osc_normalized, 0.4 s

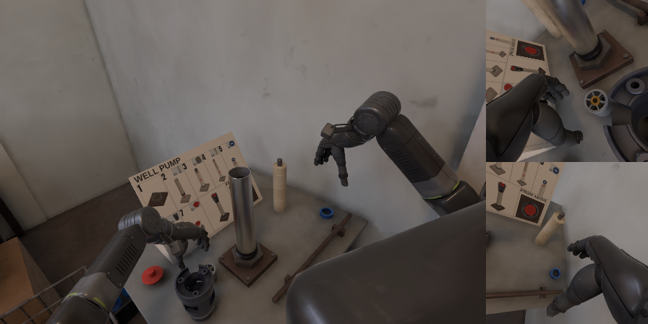R 502 -224 270, 0 0 -100, 100 0 0, 96, tips 15 -12 123, 21 106 124, 4 106 125, -13 107 122, -28 104 102. L 548 183 68, 0 1 -100, -51 86 0, 68, tips 15 -5 124, 21 -88 126, 4 -88 125, -13 -89 122, -27 -87 110. Base. Camera 4 177 665, 83 -25 -50, -33 -94 -7

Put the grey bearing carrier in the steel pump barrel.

[0.000, 0.000, 0.000, 0.000, 0.000, 0.000, -1.00, 0.000, 0.000, 0.000, 0.000, 0.000, 0.000, 0.000, 0.000, 0.000, 0.000, 0.000, 0.000, 0.000, 0.000, 0.000, -0.103, -0.067, 0.001, 0.000, 0.000, 0.000, -0.42, 0.000, 0.000, 0.000, 0.000, 0.000, 0.000, 0.000, 0.000, 0.000, 0.000, 0.000, 0.000, 0.000, 0.000, 0.000, 0.000, 0.000, 0.000]
